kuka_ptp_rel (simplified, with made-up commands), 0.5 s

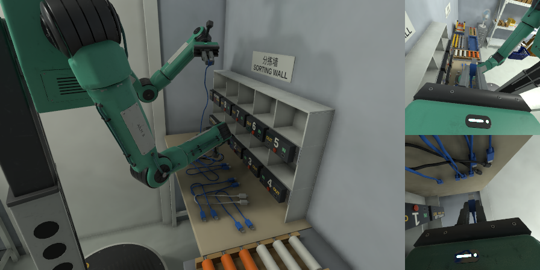R joints 14 -3 -16 78 57 -74 105, 556 55 122, 6 85 -53, -100 8 3, 15. L joints 46 4 -16 91 91 -108 -49, 558 -5 506, -37 -82 -43, -91 41 0, 15. Torso joints 860. Base. Camera -1 -775 605, 51 75 -42, 83 -56 1

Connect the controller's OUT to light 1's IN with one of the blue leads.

R: PTP_REL {A1 6.66, A2 2.00, A3 -7.30, A4 -0.67, A5 -6.71, A6 -9.27, A7 3.36}
R: GRIP(0.3)
L: PTP_REL {A1 -7.38, A2 10.96, A3 -4.56, A4 7.78, A5 -7.71, A6 13.65, A7 3.36}
L: GRIP(0.0)
